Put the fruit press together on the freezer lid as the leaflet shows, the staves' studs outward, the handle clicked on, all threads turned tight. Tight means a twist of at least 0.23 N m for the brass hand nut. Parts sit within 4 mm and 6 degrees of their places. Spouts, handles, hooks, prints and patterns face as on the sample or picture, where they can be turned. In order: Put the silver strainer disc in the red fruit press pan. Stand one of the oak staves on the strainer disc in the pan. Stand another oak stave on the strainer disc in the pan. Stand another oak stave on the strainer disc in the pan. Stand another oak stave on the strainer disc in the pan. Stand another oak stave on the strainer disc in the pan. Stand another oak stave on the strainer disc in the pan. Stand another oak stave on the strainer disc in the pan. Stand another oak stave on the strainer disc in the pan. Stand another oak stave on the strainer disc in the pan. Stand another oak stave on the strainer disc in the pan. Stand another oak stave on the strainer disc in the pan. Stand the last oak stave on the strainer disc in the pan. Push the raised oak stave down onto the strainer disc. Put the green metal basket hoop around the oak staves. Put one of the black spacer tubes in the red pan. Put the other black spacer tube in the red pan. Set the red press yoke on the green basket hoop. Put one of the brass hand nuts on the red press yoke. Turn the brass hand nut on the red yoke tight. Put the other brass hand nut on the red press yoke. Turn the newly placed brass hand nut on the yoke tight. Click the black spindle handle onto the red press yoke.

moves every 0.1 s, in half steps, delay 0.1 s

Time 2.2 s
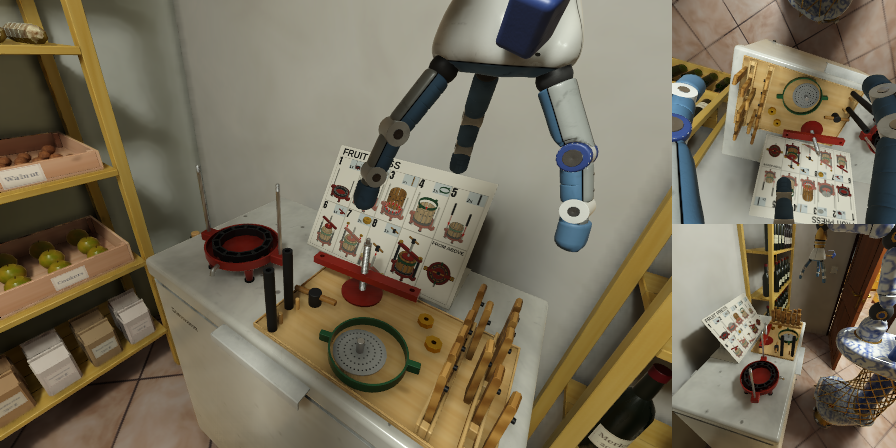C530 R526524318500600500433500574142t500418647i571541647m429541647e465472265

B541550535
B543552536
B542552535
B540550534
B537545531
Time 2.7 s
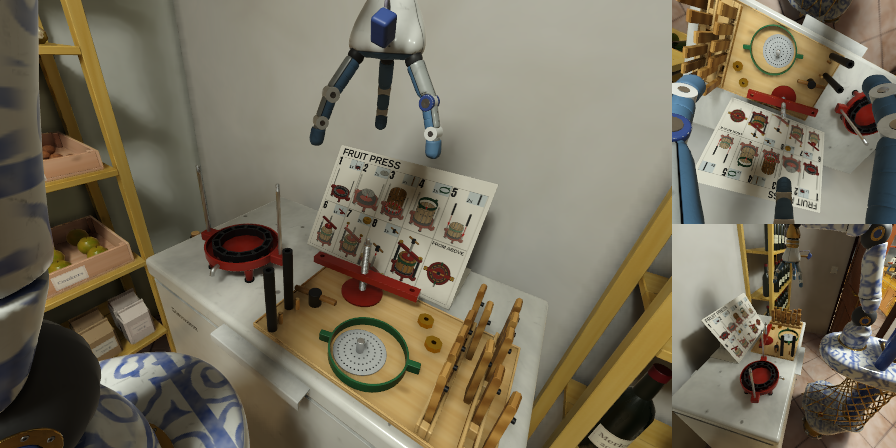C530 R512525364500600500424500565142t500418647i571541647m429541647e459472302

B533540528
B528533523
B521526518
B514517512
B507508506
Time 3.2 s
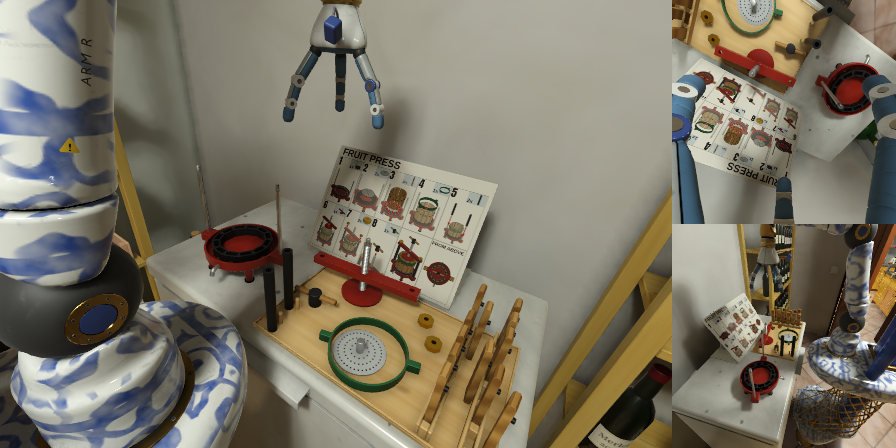C530 R501525390500600500419500558142t500418647i571541647m429541647e452472325

hold
hold
hold
hold
hold
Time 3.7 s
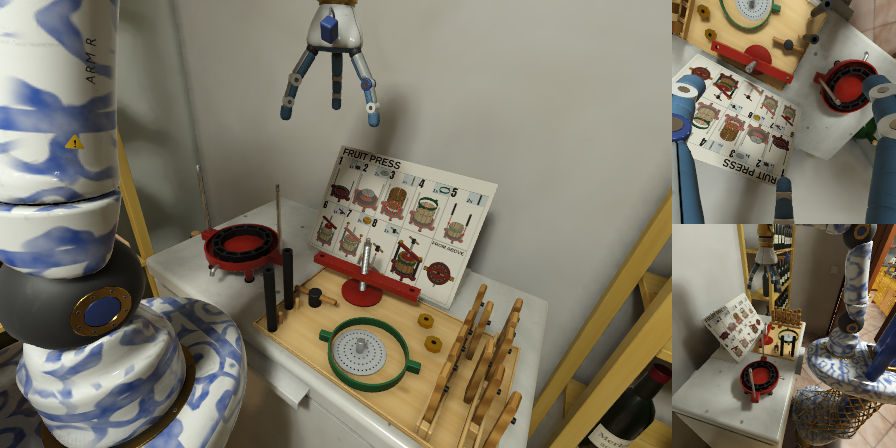C530 R500524391500600500419500558142t500418647i571541647m429541647e452472325

hold
R502510495t500504500i496498500m504498500
R506526487t500510500i492495500m508495500
R512548474t500512500i490494500m510494500
R518570461t500510500i491495500m509495500
R522592449t500507500i491495500m509495500
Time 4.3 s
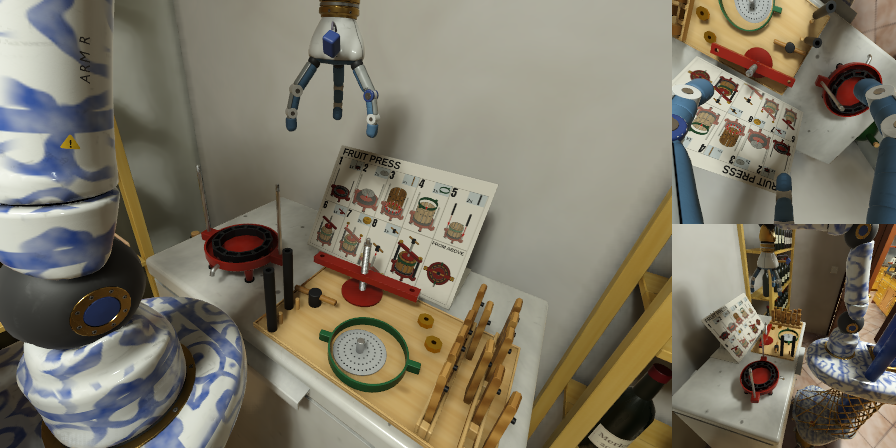C530 R502532387500600500419500558126t500429647i562535647m438535647e451471323

R527608441t500506500i491495500m509495500
R529616436t500505500i491495500m509495500
R527618436t500506500i491495500m509495500
R527618436t500507500i491495500m509495500
R529618436t500508500i491495500m509494500
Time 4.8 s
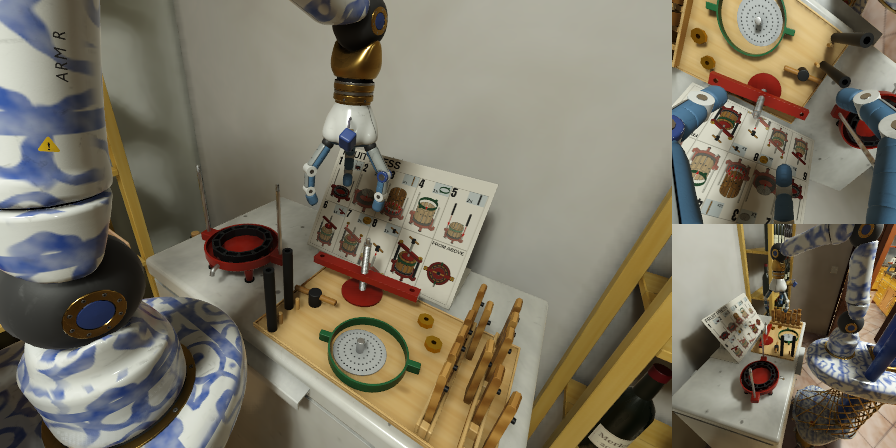C530 R509562371500600500419500558100t500438647i549528647m451528647e452471320

R530618438t500508500i490494500m510494500
R528618438t500508500i490494500m510494500
R528616438500500500500t500508500i490494500m510494500
R527614441t500508500i489494500m511494500
R521606454t500510500i491495500m510495500
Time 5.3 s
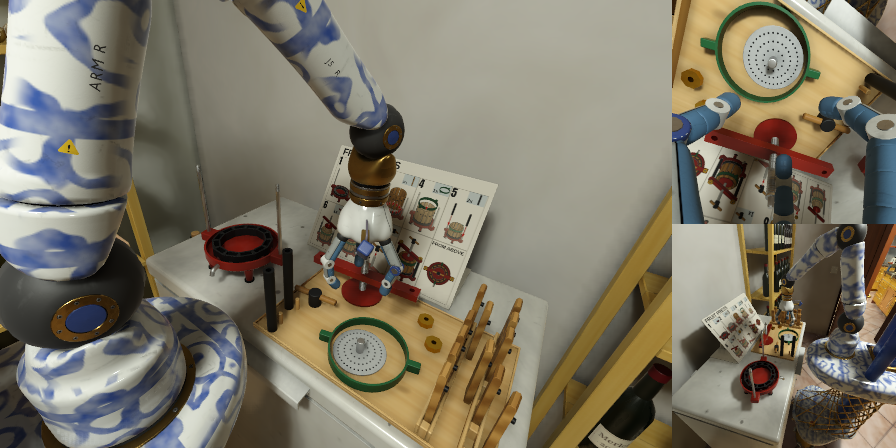C530 R517593354499600500419499558070t500451647i535520647m465520647e466476327

R513588472t500512500i495497500m505497500
R506562487t500512500i497498500m503498500
R502538495t500504499i494496498m506497498
R500518500t500512496i482489493m518490493
Rt500504500i499500500m500500499
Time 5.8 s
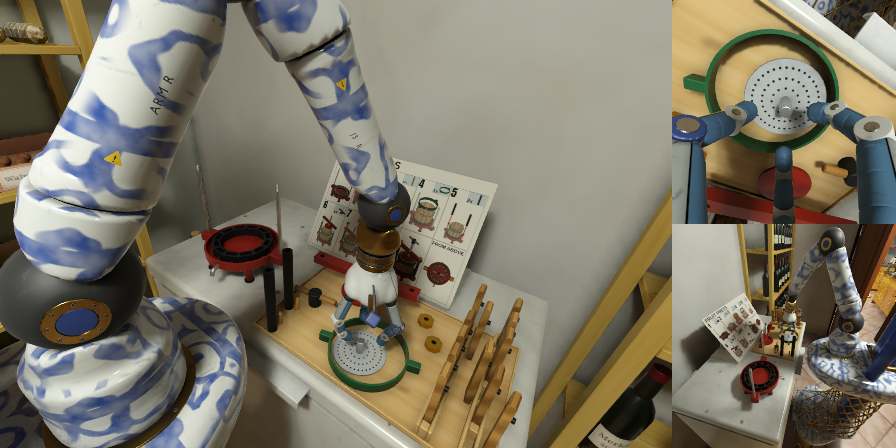C530 R519611348499600500419500558047t500465647i526515646m475515646e477481332

Rt500509498i493496498m506496498
Rt500499502i509506503m491505503
R500500500
R497512499i507504502
R495526498t500502500i499499501m501500501
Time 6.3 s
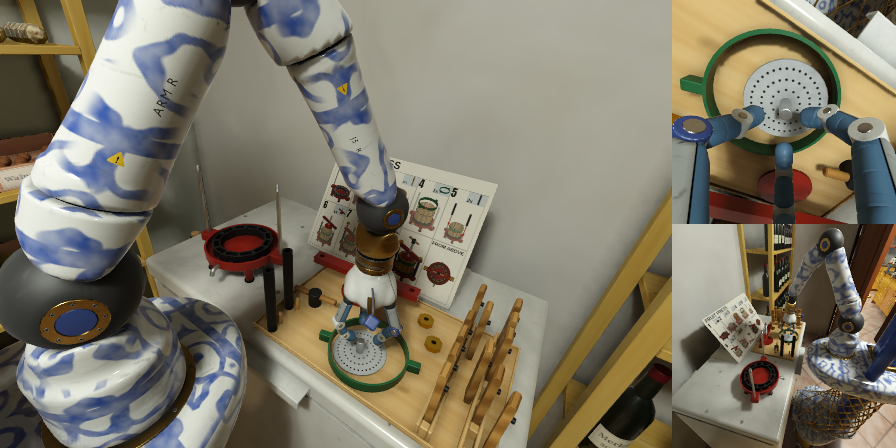C530 R519612348500600500419500558042t500470647i525514646m475514646e477482332

R497534499t500505500m503498501
R497532499t500505500i496497500
R500520500t500505500i495497500m504497500
R500506500t500505500i495497500m505497500
Rt500505500i495498500m505497500
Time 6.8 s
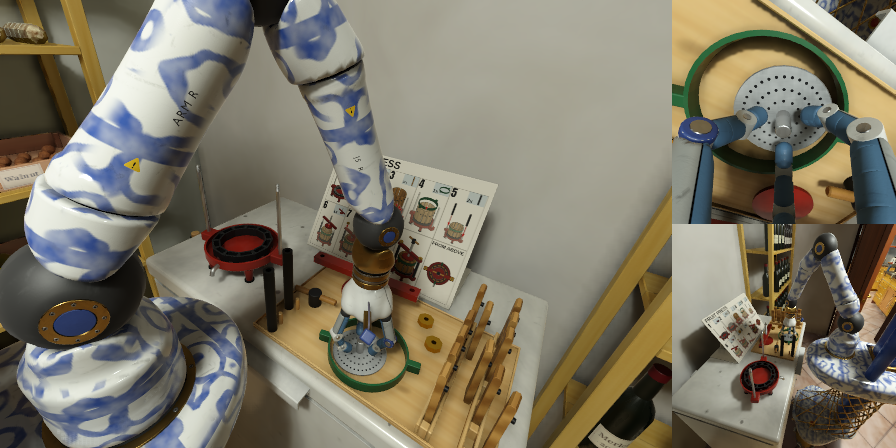C530 R518619348500600500419500558033t500476647i521512647m478512647e481485334

Rt500505500i495497500m505497500
Rt500505500i495497500m505497500
Rt500505500i495497500m505497500
Rt500505500i495497500m505497500
Rt500505500i495497500m505497500
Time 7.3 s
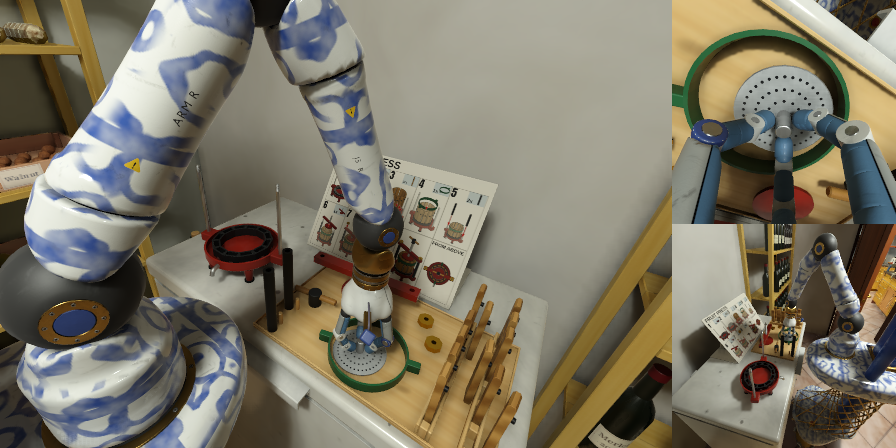C530 R518619348500600500419500558017t500483647i514508647m485508647e481485334

Rt500503500i495497500m505497500
Rt500504497i494496496m506497496
Rt500508496i490493493m509495494
Rt500511494i486491490m513493491
R500498500
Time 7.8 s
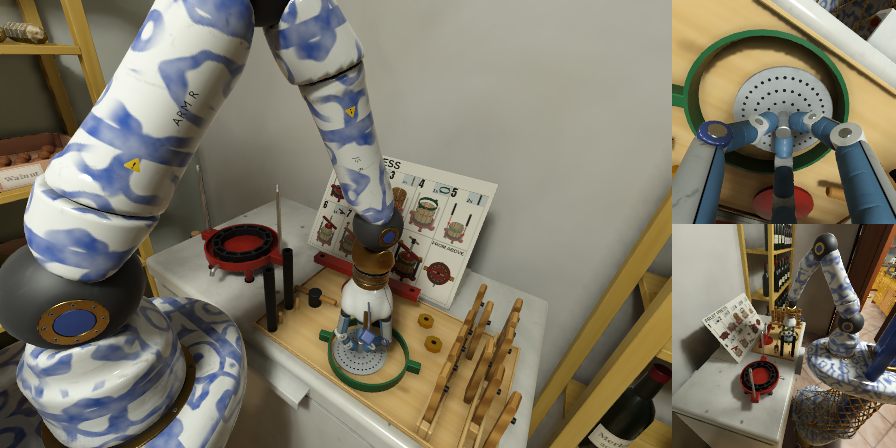C530 R518619348500600500419500558010t500486646i511507646m489506646e481485334

R500486500
R500470500
R500442500m511494493
R499416498
R499390498t500512494i485490491m513493492
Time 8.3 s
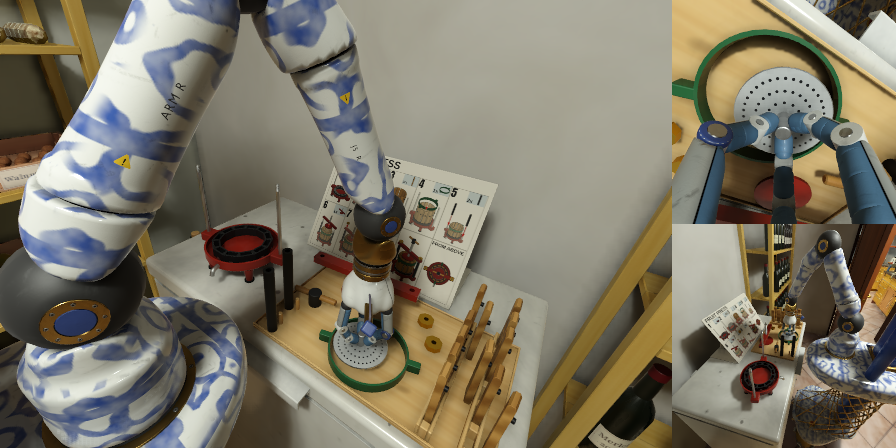C530 R518610348500600500419500558009t500486646i511507646m490505646e473479330

R496374501t500514493i484489489m515492491
R478372510t500515492i482488487m517491489
R453382522
R419416541498502501500
R392454555
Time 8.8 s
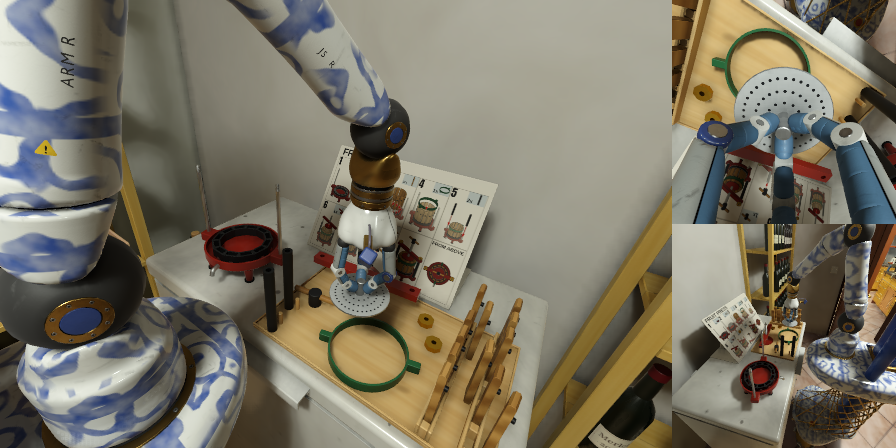C530 R511579351501600500419500558009t500487646i511506646m490506645e451470316

R379484560
R374494562
R374500564
R376500568501502502500i483488488m515489489
R381500576
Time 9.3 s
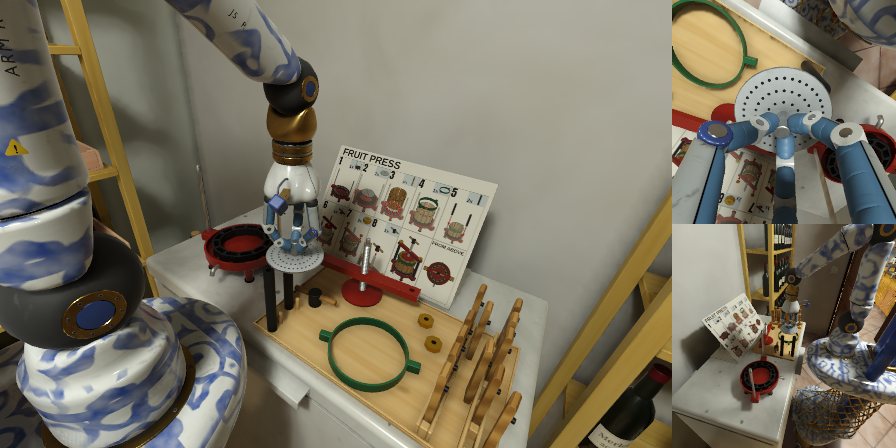C530 R480576368501600499419501559009t500486646i510506645m491507645e441469311

R386500583
R397500596501500502500
R410500606m514488490
R434502621
R455510630
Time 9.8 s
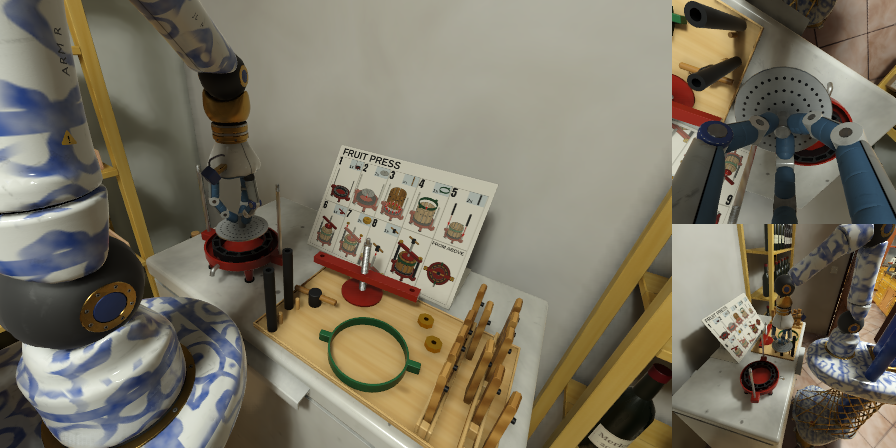C530 R453575392501600499420502560009t500486646i510506645m491507645e445471326

R469538623501502504500
R479568604e519548613
R488586566t500516491i484489489m514487490e510544588
R493590533e507536564
R499568509e508522538
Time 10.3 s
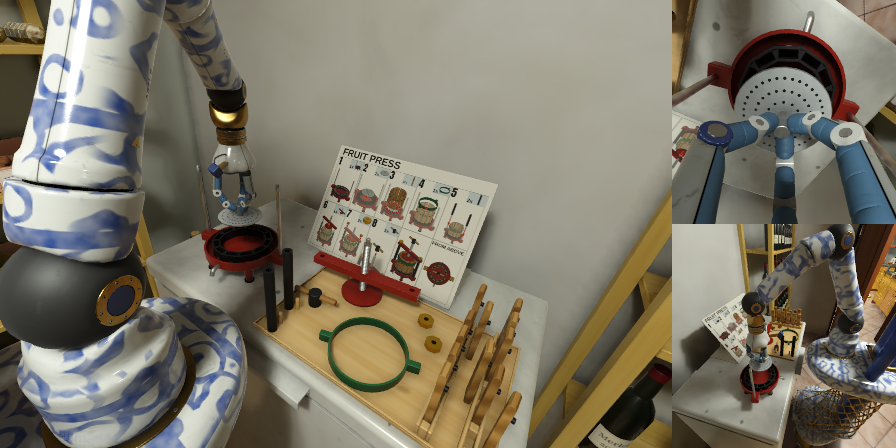C530 R447590417500600498420501560009t500486646i510506645m490506645e450482352

R501542502
R498520501
R498506501502500499500
R500500500m513486490
hold
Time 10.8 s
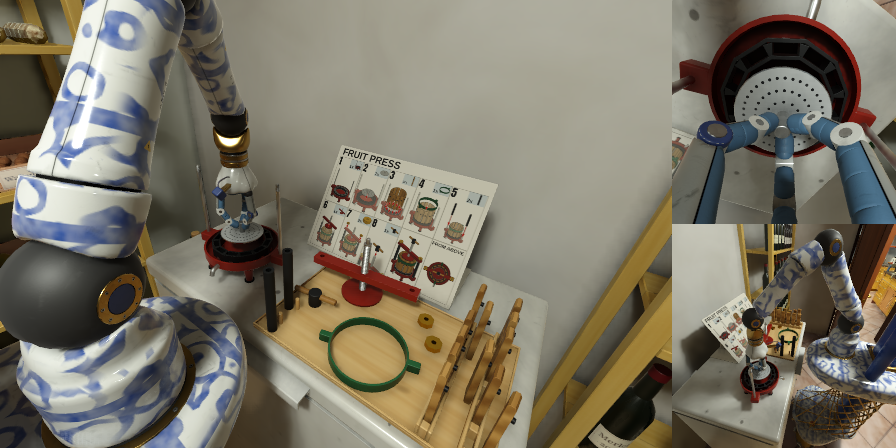C530 R447598418500600500420500560009t500486646i510506645m490506645e450484355

hold
hold
R498512501497500499500i486489490
R496528501495500498500
R496540501
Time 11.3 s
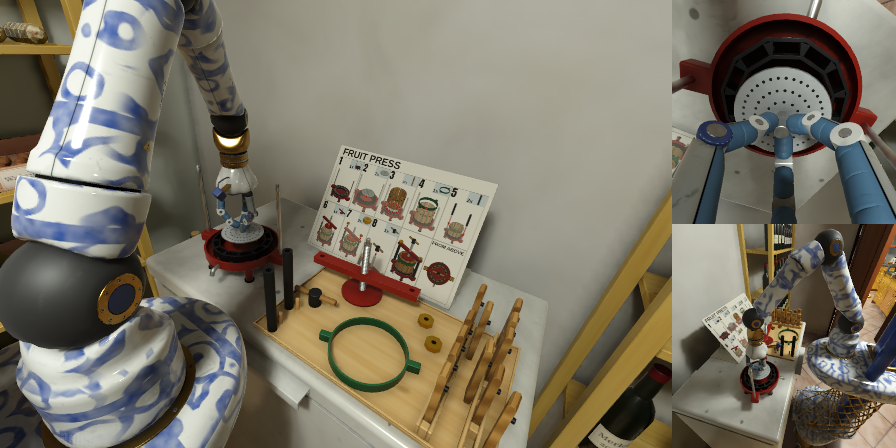C530 R447600418501600499420501560009t500486646i510506645m490505646e450485357

R498544501
R500536500
R500522500
R500510500
hold
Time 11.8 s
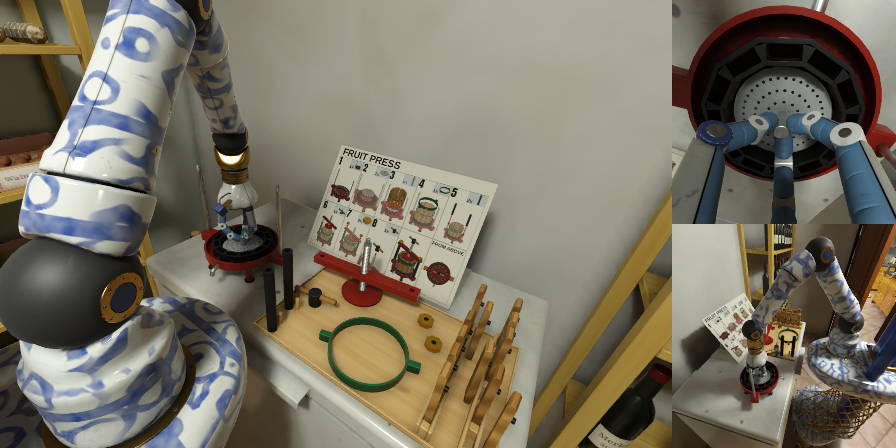C530 R447609418501600497420503560009t500486646i510506645m490505645e450489362

hold
Rt500509496i493494496m507493496
Rt500500501i499500500m501500500
Rt500499500i501500500m499500500
Rt500499500i501501500m499501500
Rt500498499i502501499m498501499
Rt500498499i502501499m498501499
Rt500492499i509505500m491505500
R500498500t500493500
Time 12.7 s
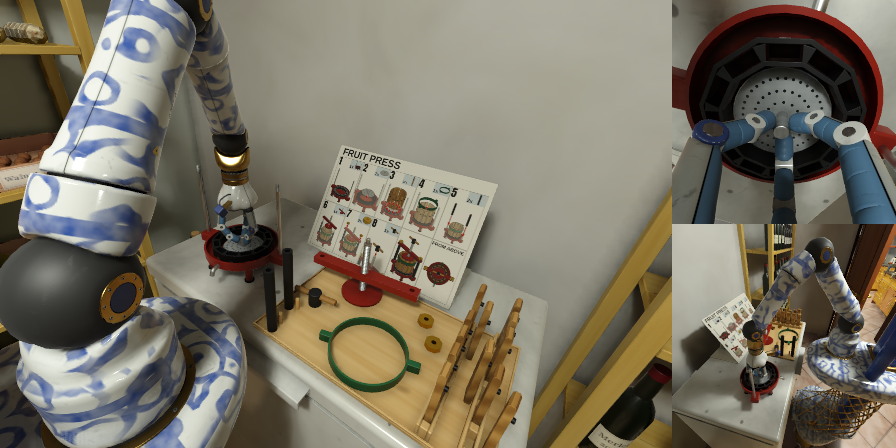C530 R447609418501600498420502560015t500482646i512507645m487507645e450489362

Rt500495500i507504501m493504501
R500496500
R500488500
R499474498i501500501
R499448498
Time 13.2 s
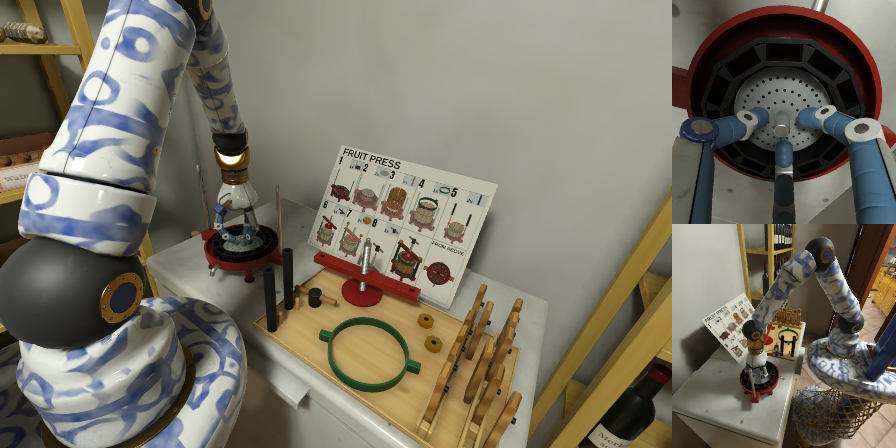C530 R447607418501600498420502560031t500476646i520512646m480512646e450488360

R500422500
R502396499
R500380500
R500370500
R502366499
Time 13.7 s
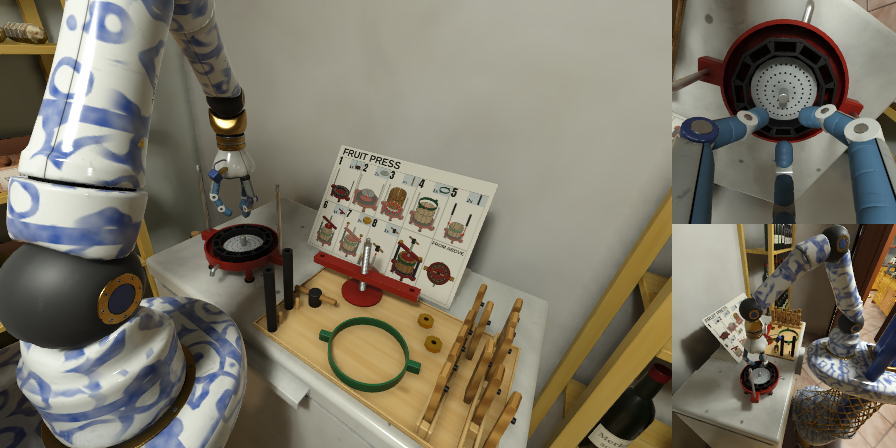C530 R447582418501600498420502560032t500476646i521512647m479512646e448479346

R509366495497506499500
R521374488497516499500
R553410471500538500500
R587450453500560500500
R610490440500574500500
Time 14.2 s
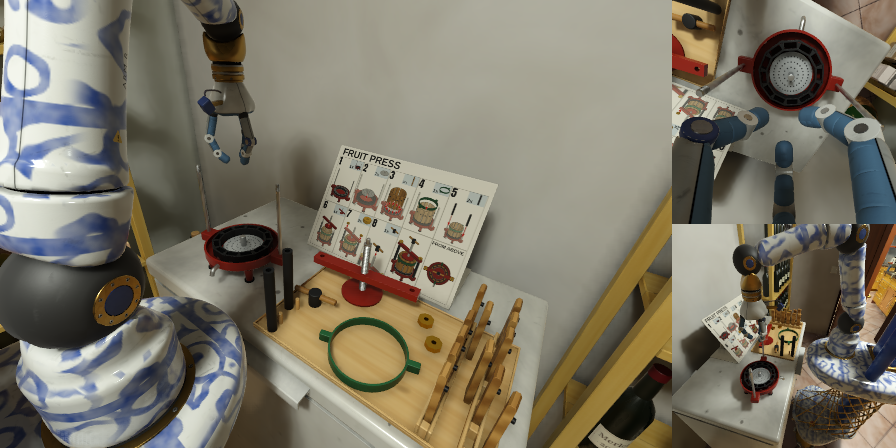C530 R455553414501600498434502575032t500476646i521512647m479512646e447473334

R615514438499580498500
R615526438499582498500
R615530438501582497500
R615530436501580497500
R617528435499580498500
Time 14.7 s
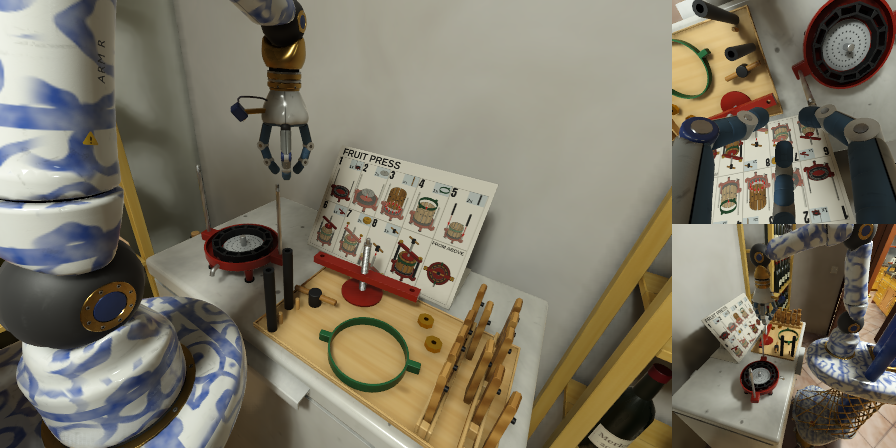C530 R485557397500600499501501600032t500476646i521512647m479512646e451472327

R615528438499580498500
R614528438501580497500
R613528436501580497500
R617528435499580498500
R615528438499580498500
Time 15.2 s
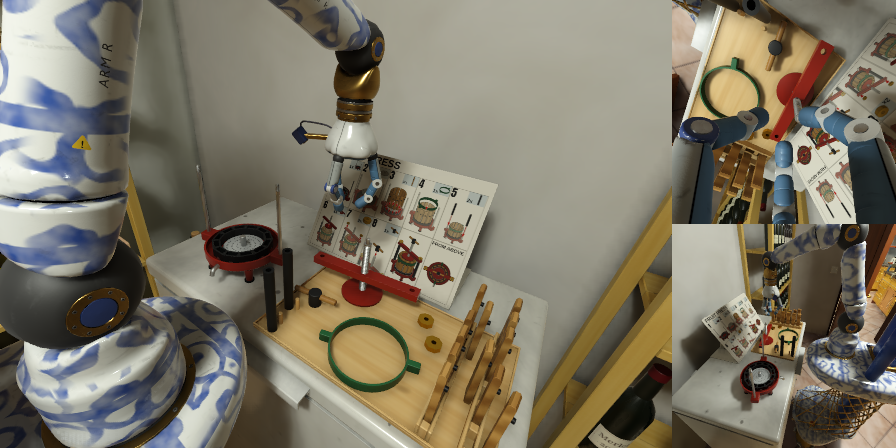C530 R515565380500600499568501573032t500476646i521512647m479512646e460474330

R614528438499578498500
R615528436499580498500
R615530438499580498500
R614530438501580497500
R614528438501580497500
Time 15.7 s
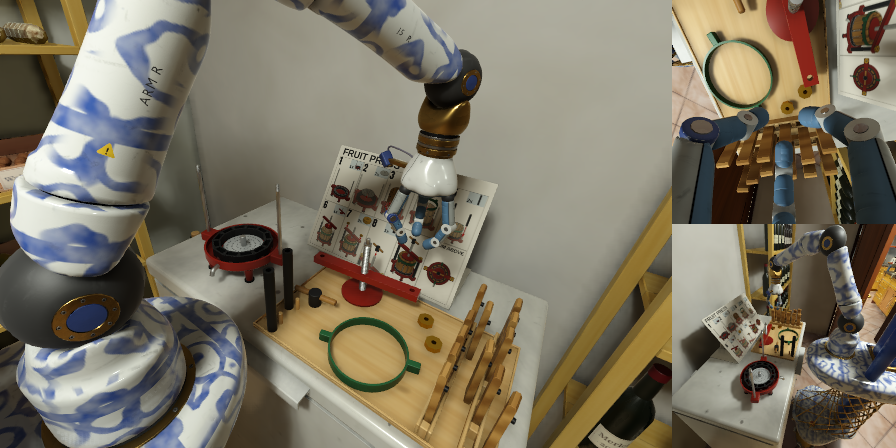C530 R546573363499600499600501507032t500476646i521512647m479512646e477483336

R610526440499576498500
R603530444499570498500
R579542460501554497500
R550550475501536497500
R524544489499516498500
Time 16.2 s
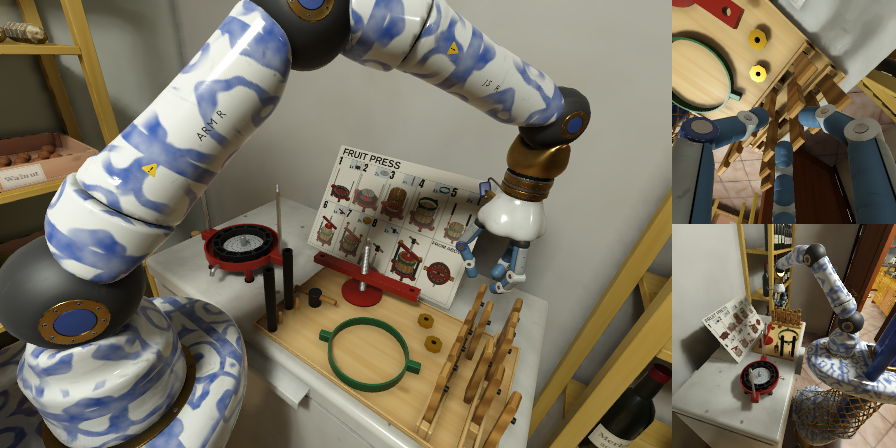C530 R571582348499600500586501449032t500476646i521512647m479512646e495497338

R507532497499504498500
R501516502
hold
hold
R500500500
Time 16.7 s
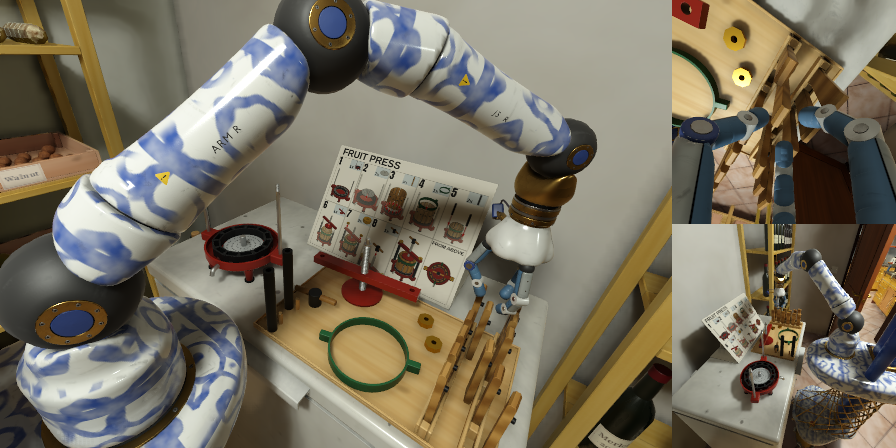C530 R573588348500600500584500445032t500476646i521512647m479512646e496499338

R500502500
R501514497
R500526496t500502501i497499500m501499501
R500534496t500507501i492496500m506496501
R499532498t500511500i489494500m510494500
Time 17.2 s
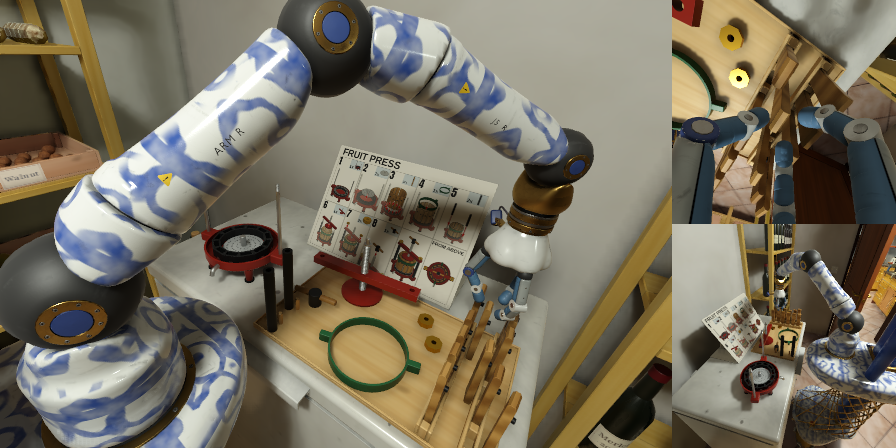C530 R573592347500600500584500445028t500478647i519511647m480511647e498500339

R500518500t500505499i497498499m504498499
R500506500t500506497i493496496m508496496
Rt500510495i487492492m513492492
Rt500515493i482489489m518489489
Ri485490491m516489490
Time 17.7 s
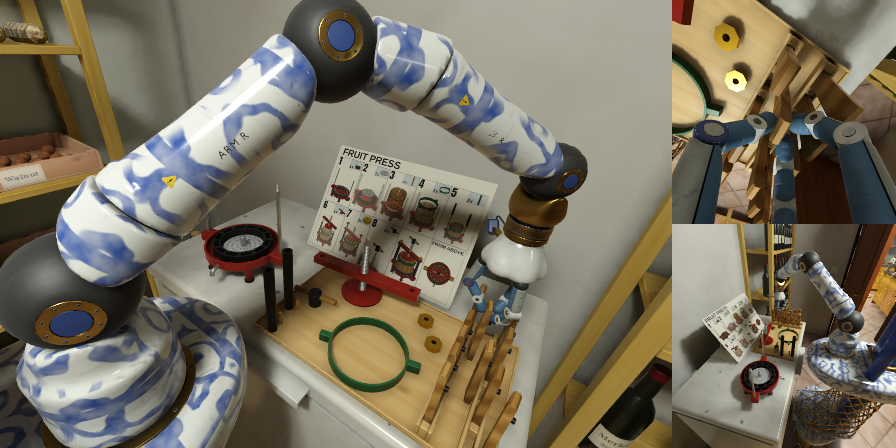C530 R573595347500600500584500445009t500485646i508507644m491507644e498501339

Rt500515493i490490493m511490493
Rt500513494i495491496m504492497
Rt500511495i498492498m501493499
R500498500i498492497m501492498
R500486500t500510495i493493495m506494495
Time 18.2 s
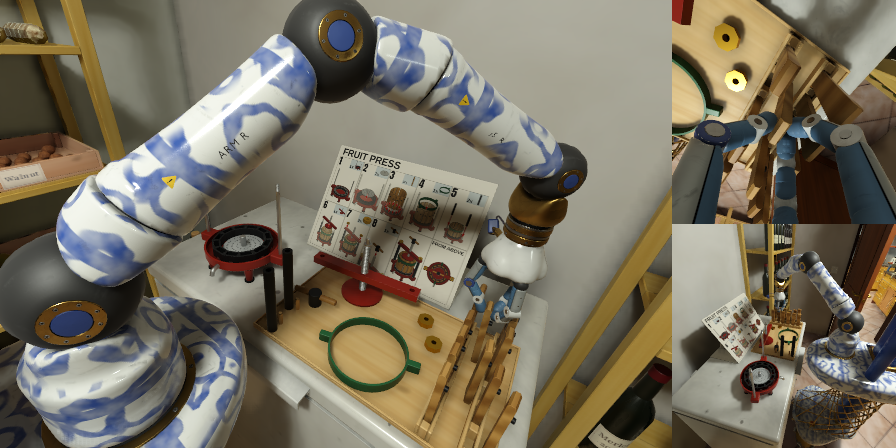C530 R573595347500600500584500445008t500484646i507507644m492507644e498501339

R500470500m507494495
R499444498
R500418500
R498392501
R495376508500496500500t500511495i492492494m508493495
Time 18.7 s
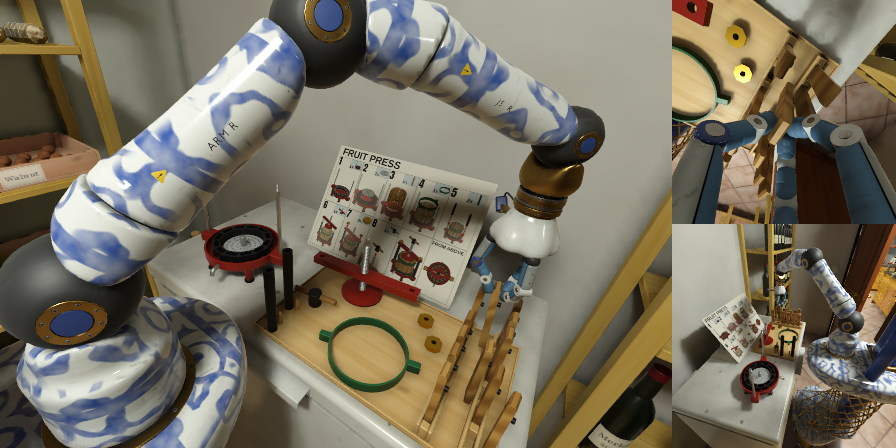C530 R573578347500600500584500445007t500484646i507507644m493507644e494496337

R478380534498484501500t500513494i490491493m509492494
R459402562498470501500t500514493i488490491m511491492
R443446592497456499500
R432480611496446500500
R424502616496442501500
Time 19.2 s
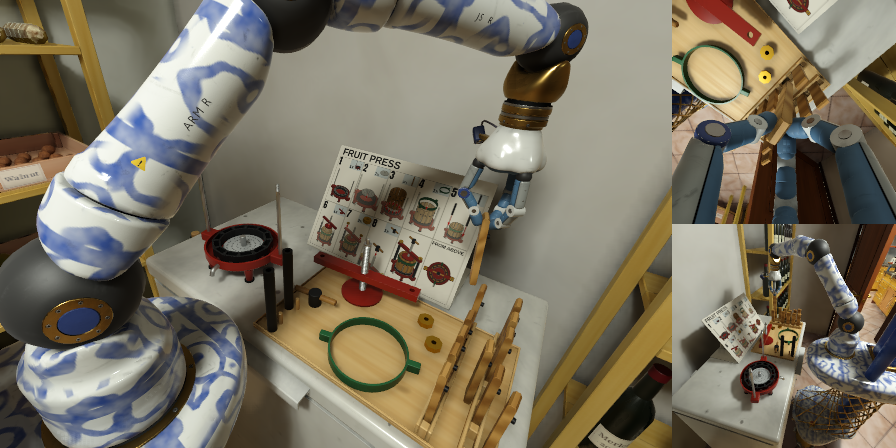C530 R562557365501600498596498473007t500485646i506507644m493507643e484489340

R419508614496440501500t500512494i491492494m508492494
R410508602496440501500t500510495i493493495m506493495
R401508595497438503500i494493495m505494496
R393508585499438503500
R386508577499438503500
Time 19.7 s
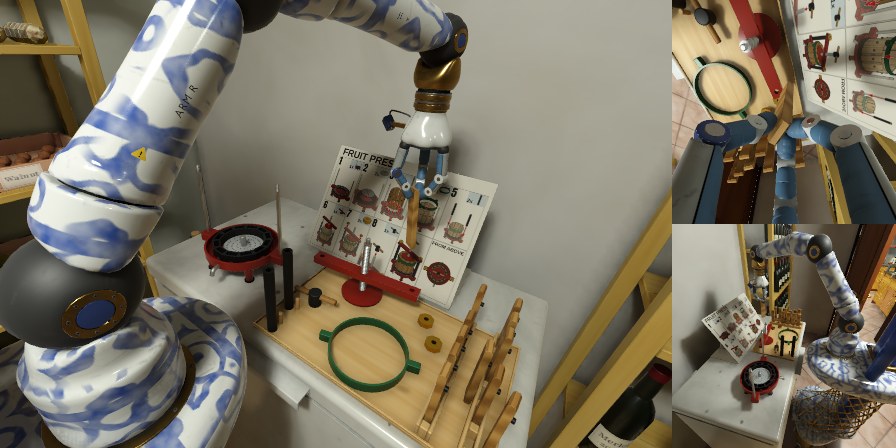C530 R537560392502600495596499529007t500485646i507507644m493507644e472485345

R380506568499438503500i493493495m507493495
R378506561500438504500t500512494i491492494m508492494
R375508553500438504500t500514493i490491492m510491493
R371508550498438505500i489490492m511491492
R373508549498440505500
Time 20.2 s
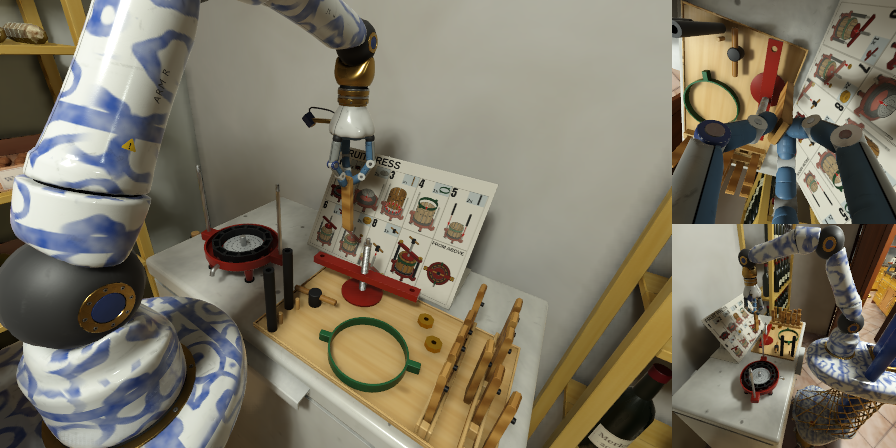C530 R504562408503600495564502577007t500485646i506507644m493507643e460480345

R374508551500438504500t500512494i491492494m508492494
R375506549500438504500t500513493i490491492m510491493
R371508550500438504500t500512494i492492494m508492494
R372508552499440503500t500510495i493493495m506493495
R374508551499440503500
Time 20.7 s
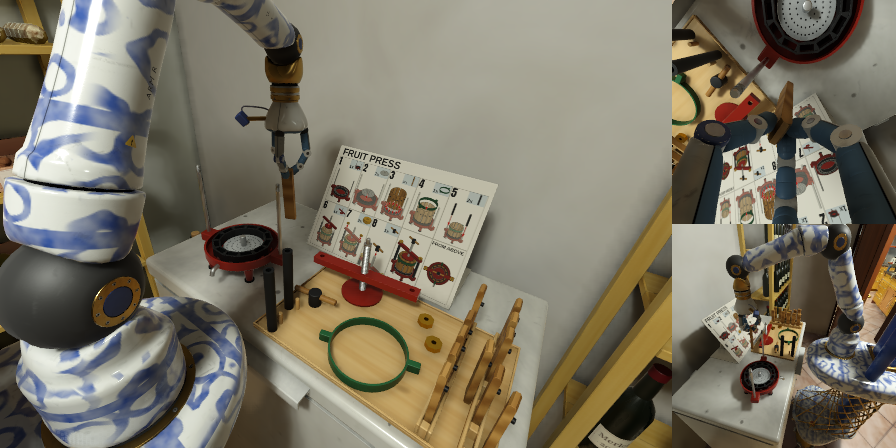C530 R470564422503600495512504599007t500485646i506507644m493507643e451480348

R377508548500440504500i494493496m505494496
R383510546500442504500
R405522538500454504500
R431534528499468503500m506494496
R463536514501482502500
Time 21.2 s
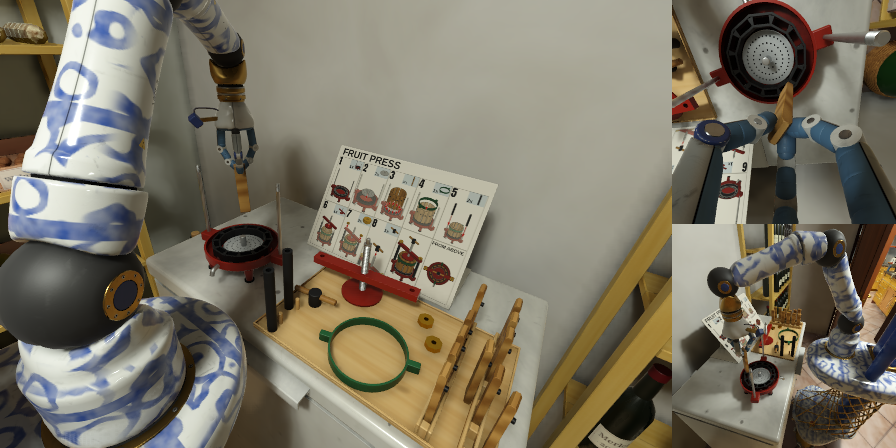C530 R443569433503600495467506594007t500485646i507507644m493507643e446485358

R487532505
hold
R502506499
hold
hold
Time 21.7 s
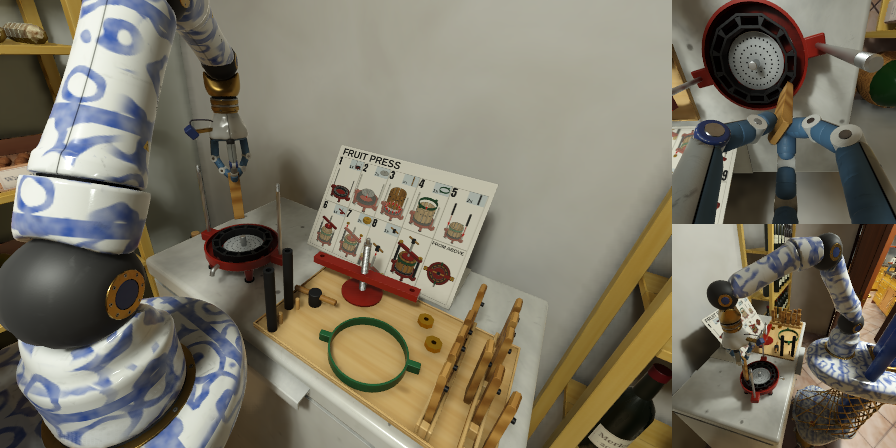C530 R441574434503600495464505593007t500485646i507507644m493507643e445486359

R499510498496498501500
R499520498494496500500
R499526498
R499524498e492506507
R499526498
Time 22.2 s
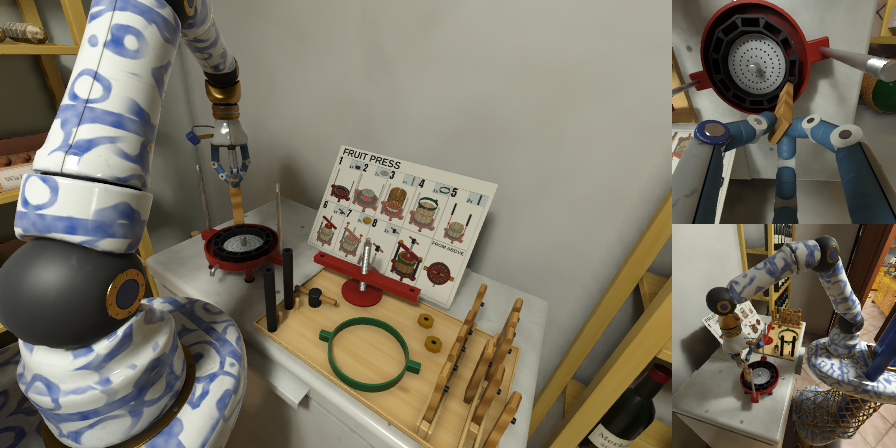C530 R441579433502600493463508592007t500485646i507507644m493507643e445488361

R502526499
R503526501
R500524500
R500516500
R500506500
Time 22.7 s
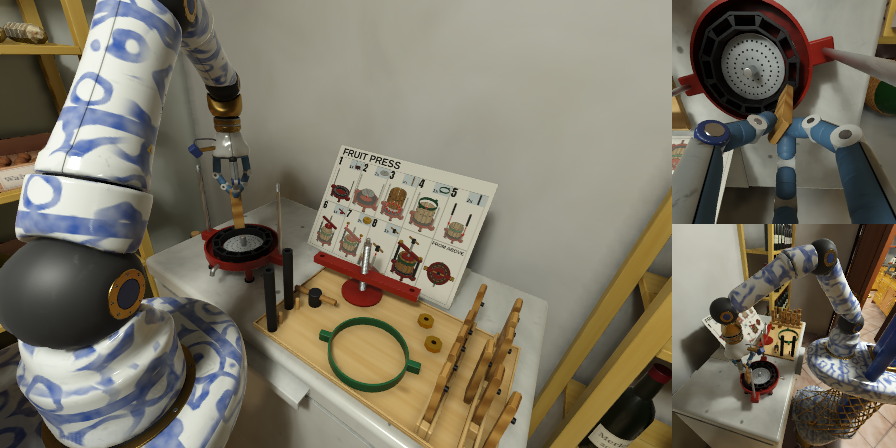C530 R441585433503600493463508592007t500485646i507507644m493507643e445490363

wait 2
R500498500t500508496i495494496m504495497
Rt500502498i502498499m498498500
R500498500t500496500i510502502m491502502
R500498500t500494501i512504503m488504503
Rt500494501i513504503m488504503
Rt500497501i507503502
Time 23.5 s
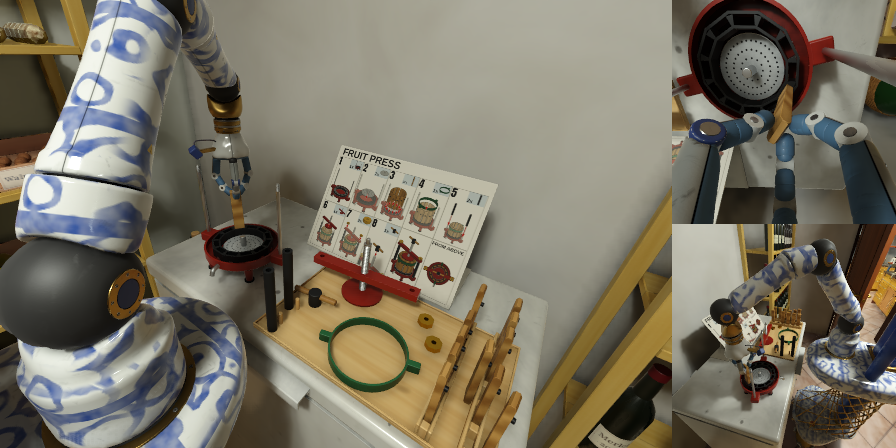C530 R441585433503600493463508592021t500480646i515509646m485509646e445490363

Rt500499500i502501501m498501501
hold
Ri499500500
hold
hold
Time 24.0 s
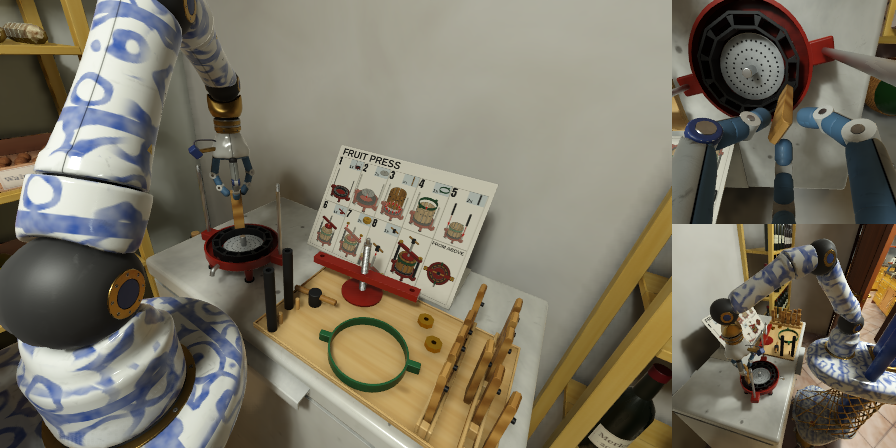C530 R441585433503600493463508592028t500478647i519511647m481511647e445490363

R500492500t500498500i502501500m498501500
R500480500
R508460499500502500500
R518440497500508500500
R550448496502522499500
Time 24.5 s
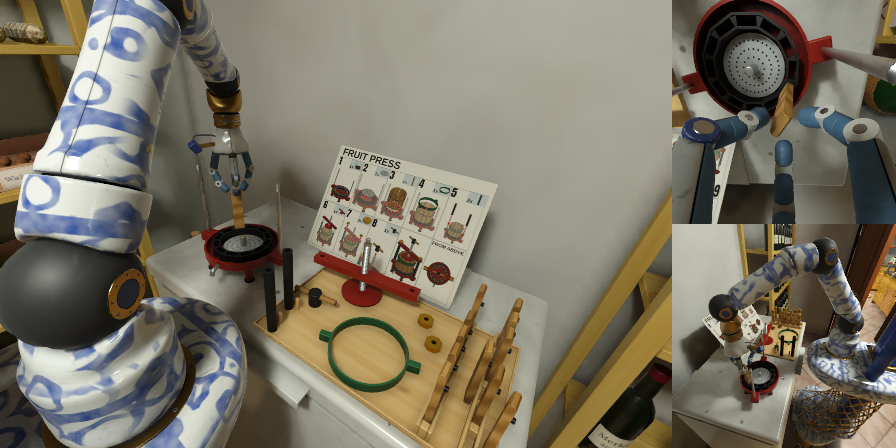C530 R442579433502600493464508593032t500476647i521512647m479512647e445488361

R590472496504538499500
R619492494506550500500
R629502492506556500500
R629504486506558498500
R629504480506560498500
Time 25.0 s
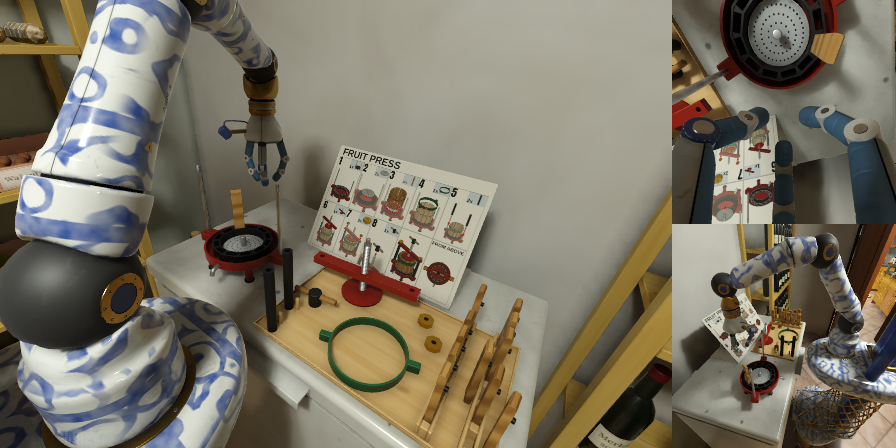C530 R468574432501600497503503600032t500476647i521512647m479512647e454487357

R626504466504562499500
R624506456504562500500
R618506445502562499500
R613504436502562499500
R608504430502562499500
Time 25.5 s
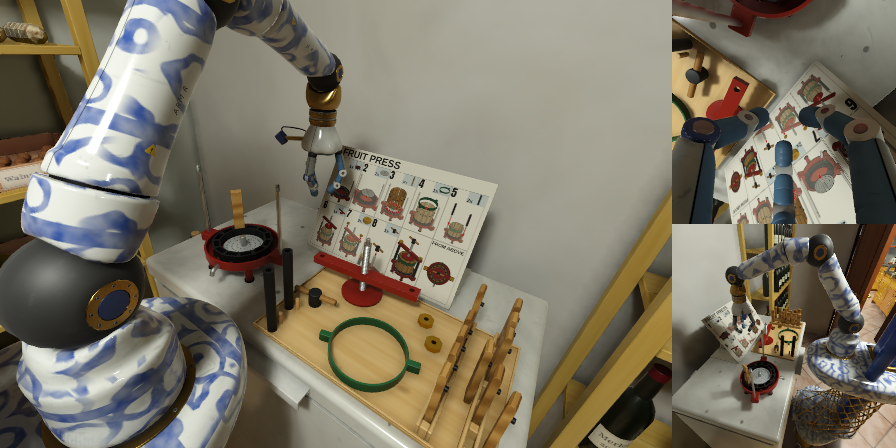C530 R501575421500600499557501582032t500476647i521512647m479512647e463486353

R607504421500562500500
R601506417499562498500
R597506417499562498500
R599504416500562500500
R601504415500562500500
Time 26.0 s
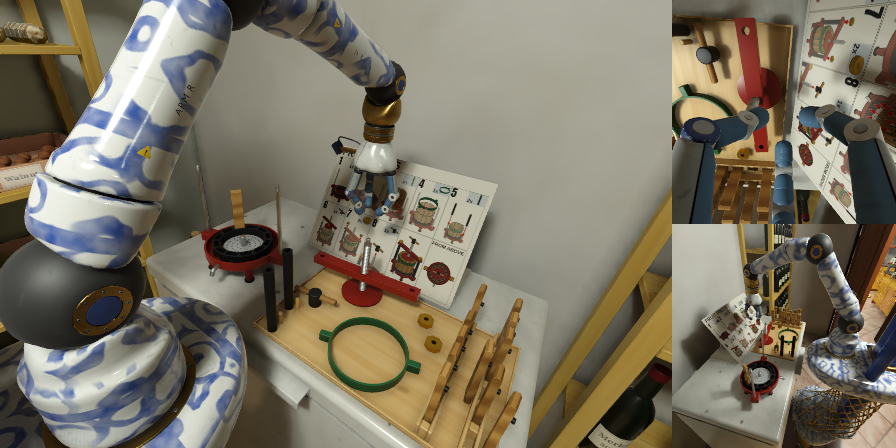C530 R528577399500600500593500538032t500476647i521512647m479512647e472487348

R601506415497560499500
R598504414497562499500
R599504416500562500500
R599504416500562500500
R597506417499558498500
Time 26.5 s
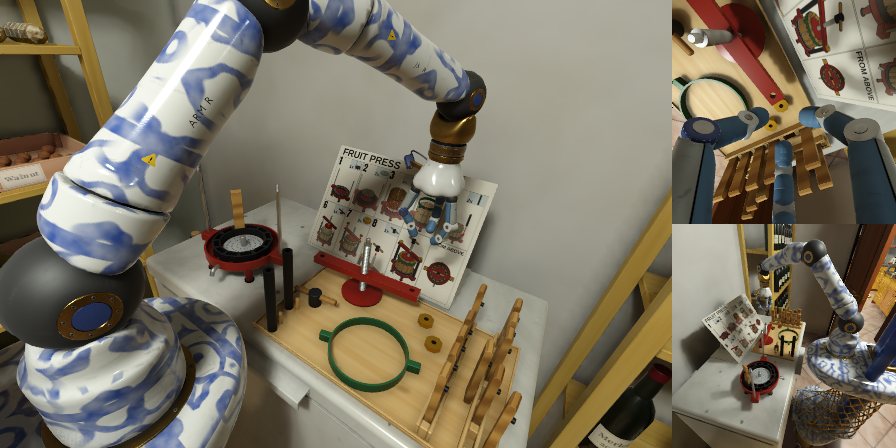C530 R555578377499600500598501481032t500476647i521512647m479512647e485493345

R592506421499556498500
R576520435499546498500
R553538454499534498500
R530542476499520498500
R511534489
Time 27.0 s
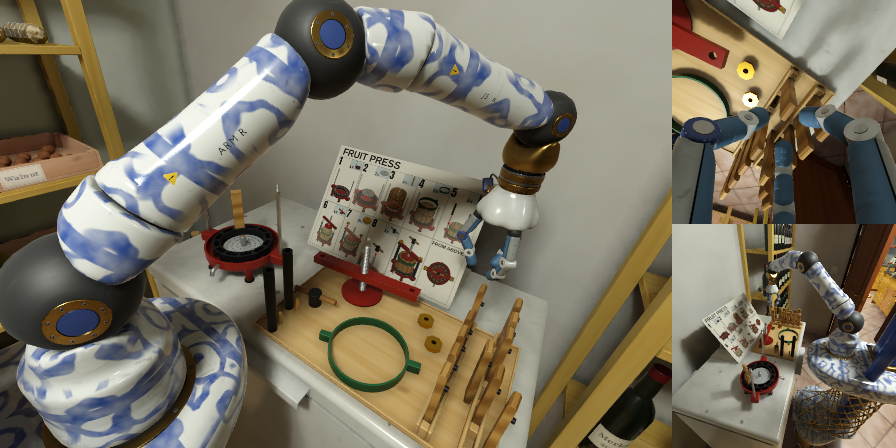C530 R575584360499600500582500443032t500476647i521512647m479512647e498503343

R502518499
R498508501
hold
hold
R499512498
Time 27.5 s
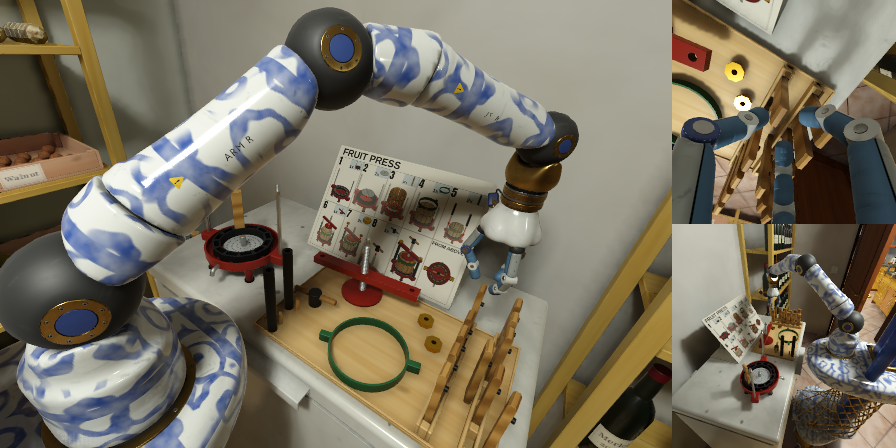C530 R575587359500600500581500442032t500476647i521512647m479512647e498503343

R499528498500498500500t500503500i496498500m503498500
R499536498t500509500i492495500m508496500
R500532500t500512500i489494500m511494500
R500518500t500503499i495497498m505497498
Rt500507496i489494494m511494494
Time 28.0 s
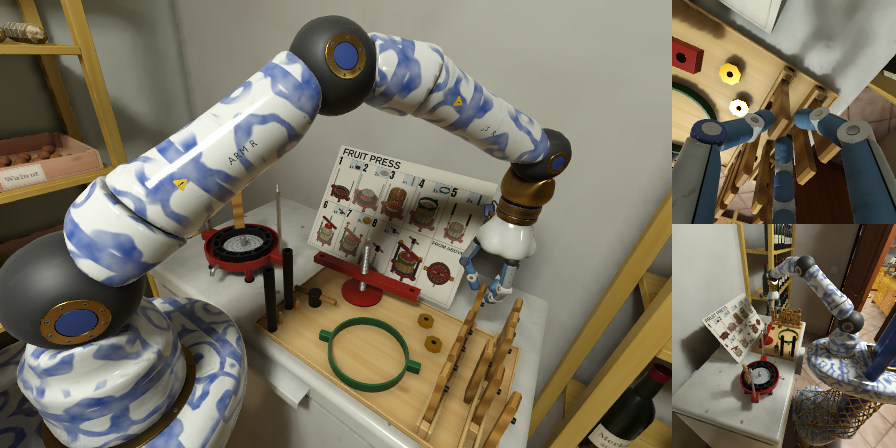C530 R575594359500600500582500443016t500484647i514508648m486508648e499506344

Rt500512493i484490490m515491490
Rt500516492i483489489m516490490
Rm511491493
Rt500513494i493491495m505492496
Rt500510496i497492497m502493498
Rt500511495i497491497
